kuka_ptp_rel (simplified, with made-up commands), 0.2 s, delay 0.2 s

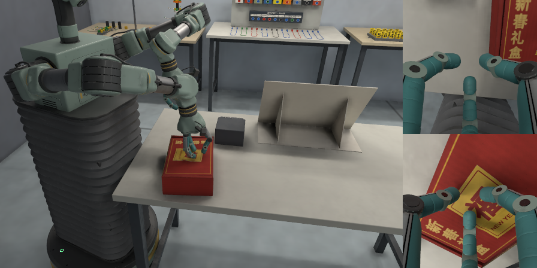R joints 107 10 -116 93 -103 72 37, 525 12 875, 16 8 -98, -90 -40 -18, 30, tips 0 -23 147, 20 11 147, -20 11 147. L joints 117 35 -104 136 -118 100 31, 386 154 963, 23 10 -97, 79 -60 13, 28, tips 0 22 147, 19 -11 146, -19 -11 147. Torso joints 294. Base. Camera 928 -796 1469, -37 78 -50, 90 44 1

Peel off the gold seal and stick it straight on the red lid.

R: PTP_REL {A1 0.65, A2 -0.01, A3 0.33, A4 0.11, A5 0.49, A6 0.54, A7 -0.31}
L: PTP_REL {A1 0.00, A2 0.07, A3 -0.09, A4 -0.20, A5 0.09, A6 0.02, A7 -0.41}
L: GRIP(28.4)
